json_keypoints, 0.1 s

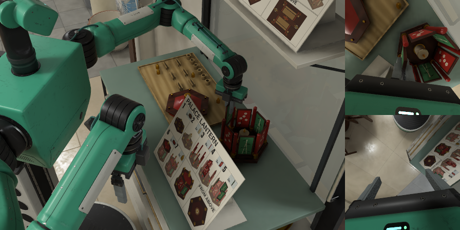R 455 -207 1308, 0 0 -100, 0 100 0, 110. L 585 407 1008, 0 0 -100, 96 -27 0, 5. Base. Camera 733 -708 2064, -23 68 -70, 95 31 -2
{"right": {"points": [455.0, -207.3, 1428.3, 454.8, -272.4, 1308.4, 454.8, -142.4, 1308.2]}, "left": {"points": [584.1, 407.3, 1128.0, 596.7, 404.1, 1008.0, 572.4, 410.9, 1007.9]}, "base": [0.0, 0.0, 0.000]}

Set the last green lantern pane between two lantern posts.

{"right": {"points": [455.2, -207.7, 1428.1, 455.1, -272.7, 1308.1, 455.1, -142.7, 1308.1]}, "left": {"points": [583.5, 407.6, 1095.4, 594.0, 405.2, 975.5, 574.7, 410.6, 975.4]}, "base": [0.1, -0.1, 0.000]}
